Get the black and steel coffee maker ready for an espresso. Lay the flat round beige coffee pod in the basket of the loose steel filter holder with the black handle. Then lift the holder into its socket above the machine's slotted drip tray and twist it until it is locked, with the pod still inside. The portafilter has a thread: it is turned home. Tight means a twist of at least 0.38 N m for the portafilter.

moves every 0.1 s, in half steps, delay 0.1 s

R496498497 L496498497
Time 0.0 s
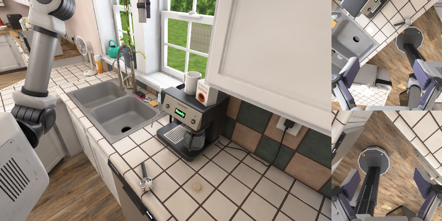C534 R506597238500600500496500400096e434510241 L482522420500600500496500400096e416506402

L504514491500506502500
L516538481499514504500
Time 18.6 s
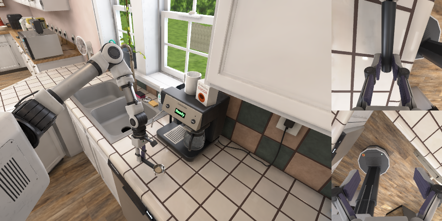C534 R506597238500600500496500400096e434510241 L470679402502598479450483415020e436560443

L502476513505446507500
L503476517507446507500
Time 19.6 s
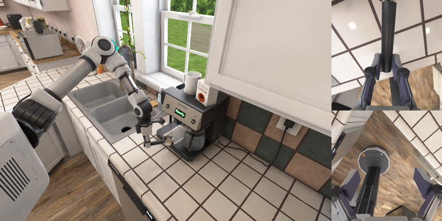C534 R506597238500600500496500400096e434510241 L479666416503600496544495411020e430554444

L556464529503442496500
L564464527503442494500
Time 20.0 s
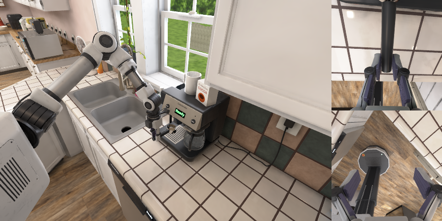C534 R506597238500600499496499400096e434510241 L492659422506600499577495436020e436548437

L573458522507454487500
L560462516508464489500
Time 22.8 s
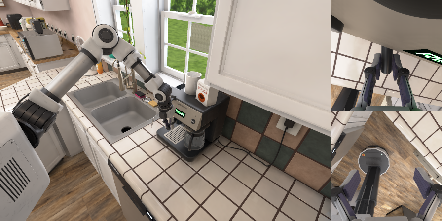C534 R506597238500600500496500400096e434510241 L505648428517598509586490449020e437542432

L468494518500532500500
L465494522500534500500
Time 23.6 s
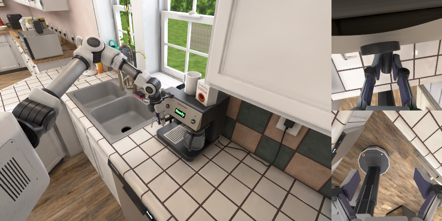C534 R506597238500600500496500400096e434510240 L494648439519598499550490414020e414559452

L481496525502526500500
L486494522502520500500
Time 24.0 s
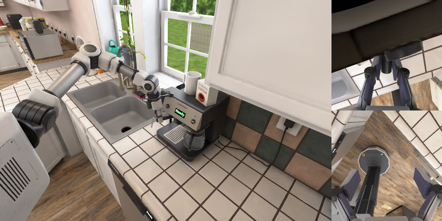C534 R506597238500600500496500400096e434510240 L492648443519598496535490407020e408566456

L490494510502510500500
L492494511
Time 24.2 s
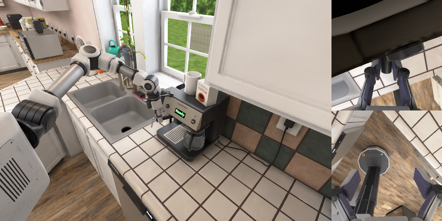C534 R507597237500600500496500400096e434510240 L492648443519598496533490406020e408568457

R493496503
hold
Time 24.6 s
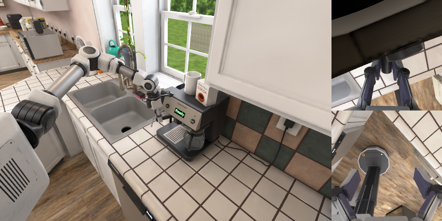C534 R506597238500600500496500400096e434510241 L492648444519598496533490406020e408568457

L493494507
R496498501 L493496505502504500514
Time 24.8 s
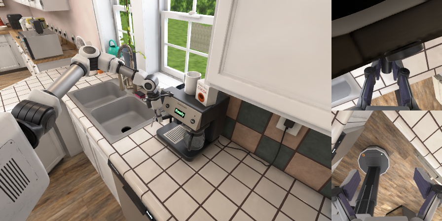C534 R507597237500600500496500400096e434510241 L492648444518598496533490406021e407568457

L493496503500502500500
L493488497
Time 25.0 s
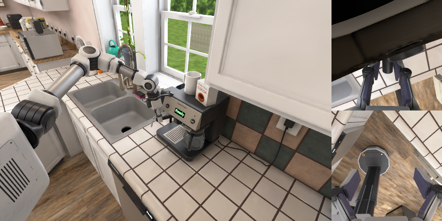C534 R506597238500600500496500400096e434510241 L491648445518598496532490406034e407568457

L493474493500500500500
L489454482502500502500
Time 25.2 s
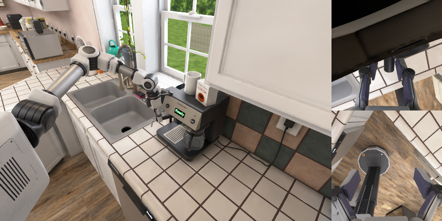C534 R506597239500600499496499400096e434510241 L491646445518598495532490406034e407568457

L488438469503500505500
L483432462504498509526
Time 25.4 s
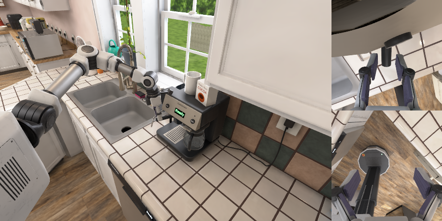C534 R506597238500600500496500400096e434511240 L491640442517598496532491406034e406565456

R496498499 L477434459504498513500
L477446461503500515500
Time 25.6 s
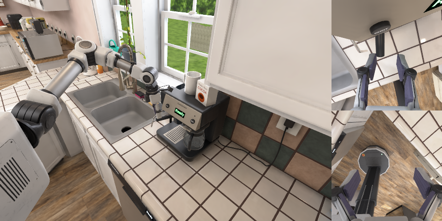C534 R506597238500600500496500400096e434510240 L488632437512599499533495406060e407558454

L482458466504500513500
R498498498 L488474477502500511500
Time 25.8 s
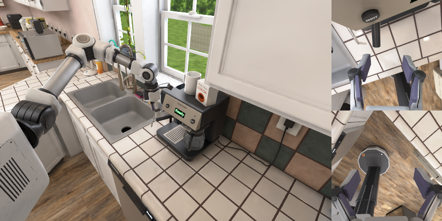C534 R506597238500600500496500400096e434510241 L487629434508600500533497406060e409551450

L494486487
hold
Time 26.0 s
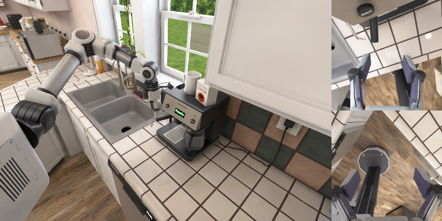C534 R507597238500600500496500400096e434511241 L487628433506600500534498406060e410548448

L496498499
hold
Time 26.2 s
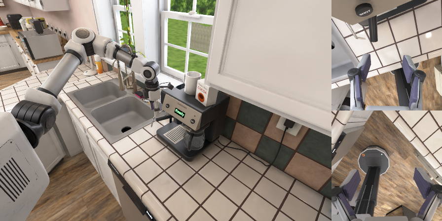C534 R506597238500600500496500400096e434510241 L487628433506600500534498406060e410548448

hold
hold
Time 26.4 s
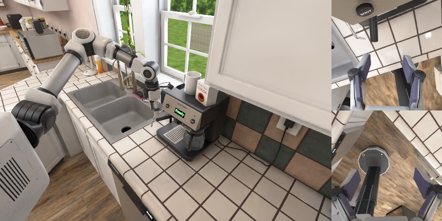C534 R506597238500600500496500400096e434510241 L487628433506600500534498406060e410548448

hold
hold
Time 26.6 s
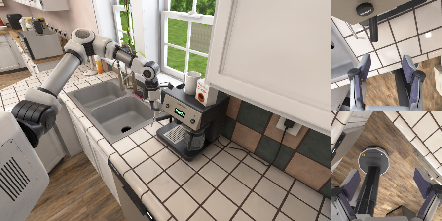C534 R506597238500600500496500400096e434510240 L487628433506600500534498406060e410548448

hold
hold
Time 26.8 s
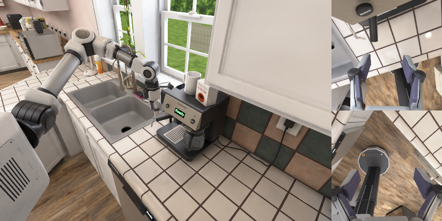C534 R506597238500600500496500400096e434511241 L487628433506600500533498406060e410548448

hold
hold
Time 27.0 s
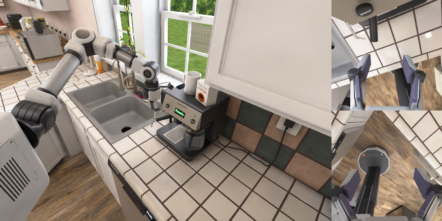C534 R506597238500600500496500400096e434510241 L487628433506600500534498406060e410548448

hold
R496500497
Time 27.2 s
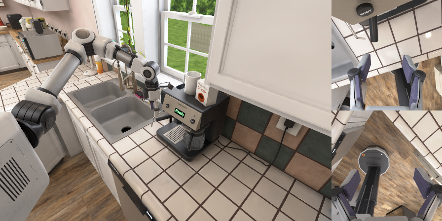C534 R506597238500600500496500400096e434510241 L487628433506600500534498406060e410548448

hold
hold
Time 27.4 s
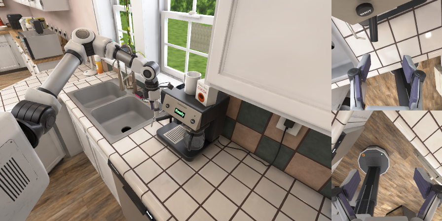C534 R506597238500600500496500400096e434510241 L487628433506600500534498406060e410548448

done
